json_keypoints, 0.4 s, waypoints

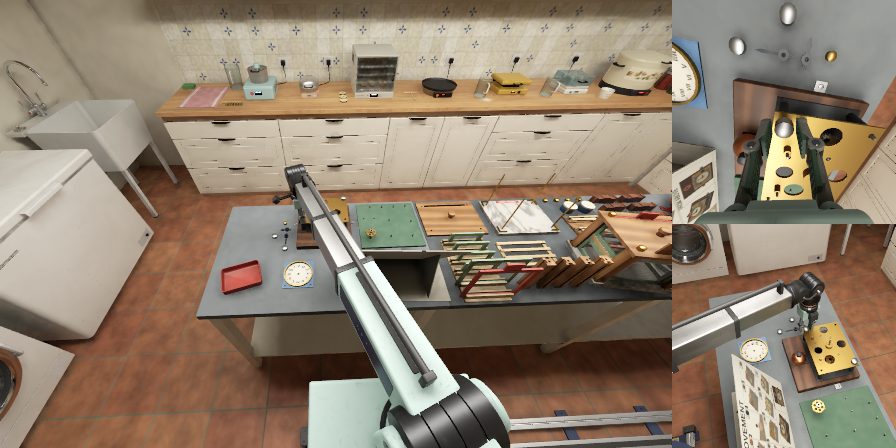R 800 282 111, 0 0 -100, 98 22 0, 31. Base. Head -2 48. Camera 34 167 900, 67 -3 -74, -4 -100 0
{"arm": {"points": [799.7, 282.6, 230.5, 774.8, 276.9, 110.5, 824.7, 287.9, 110.5]}, "base": [0.0, 0.0, 0.000], "head": [-0.043, 0.831]}

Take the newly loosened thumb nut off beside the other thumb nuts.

{"arm": {"points": [800.0, 282.7, 230.4, 789.9, 283.2, 110.4, 809.9, 281.8, 110.4]}}
